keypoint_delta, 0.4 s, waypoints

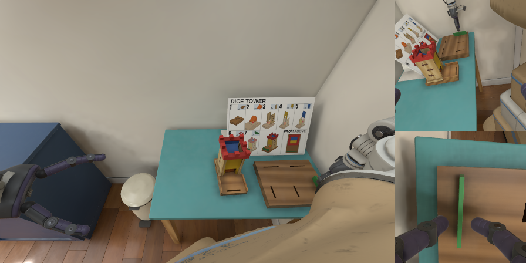R 522 601 287, 1 100 -1, -100 1 -4, 24, tips 0 -21 146, 0 19 147. L -227 327 142, 88 43 18, 10 22 -97, 126, tips 0 75 146, 0 -74 147. Base. Camera 694, 0 72 69, 100 0 0

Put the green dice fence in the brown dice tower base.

R500532503489501498513500498t500506500i500493500 L500500501500500500500500500 B500500500
